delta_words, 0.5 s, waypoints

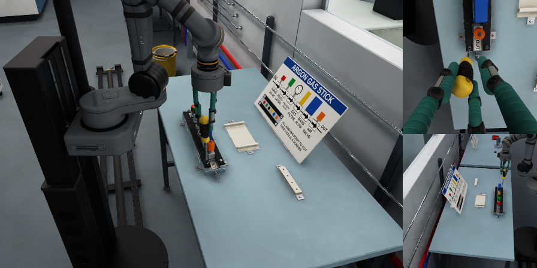R 20 625 920, 0 100 0, 58 0 81, 38. Base. Camera 846, 0 59 81, 100 0 0

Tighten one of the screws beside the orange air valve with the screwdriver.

R right 4 down 2 near 2 tipaway 1 cw 68 close 9 B500500500
